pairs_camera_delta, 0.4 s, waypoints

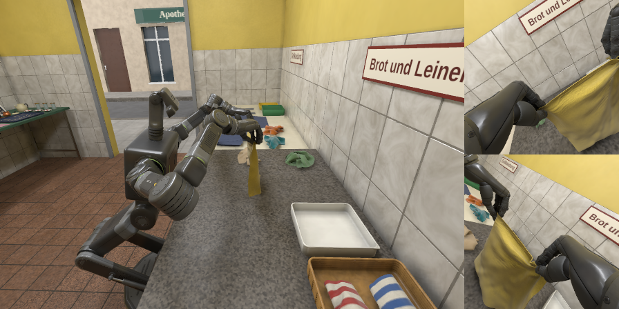R 89 -57 931, 43 65 62, 68 -69 26, 0, tips 13 39 125, 22 49 125, 5 50 126, -12 47 122, -28 49 109. L 86 -127 1133, 45 88 17, -87 40 28, 0, tips 13 -42 124, 21 -51 126, 1 -51 126, -13 -47 121, -28 -49 110. Base. Camera 604, -3 -91 -41

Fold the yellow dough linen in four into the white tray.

R: position x=+5 y=+0 z=-9 rotation rx=-0.3 ry=+2.0 rz=+0.9 grip=+1 thumb thumb_x=+6 thumb_y=+37 thumb_z=-19 index index_x=-3 index_y=-21 index_z=-10 middle middle_x=+0 middle_y=-11 middle_z=-6 ring ring_x=+0 ring_y=+1 ring_z=+0 little little_x=+0 little_y=+0 little_z=+0 | L: position x=+2 y=-32 z=-23 rotation rx=-0.4 ry=+0.8 rz=-1.9 thumb thumb_x=+7 thumb_y=-35 thumb_z=-19 index index_x=-2 index_y=+21 index_z=-10 middle middle_x=+3 middle_y=+12 middle_z=-6 ring ring_x=+0 ring_y=+0 ring_z=+0 little little_x=+0 little_y=+0 little_z=+0 | base forward=+0 left=+0 turn_left=+0.0
